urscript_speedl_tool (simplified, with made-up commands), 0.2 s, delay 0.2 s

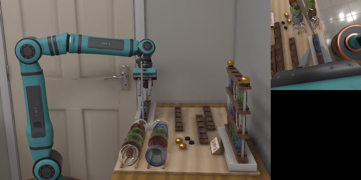R 29 405 1619, -6 87 -49, -99 0 13, 36. Camera 560, -1 23 97, 100 3 0

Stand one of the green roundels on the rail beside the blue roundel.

speedl(in_tool([0.194, -0.169, 0.068, -0.53, -0.25, 1.03]), a=5)
rq_move(173)
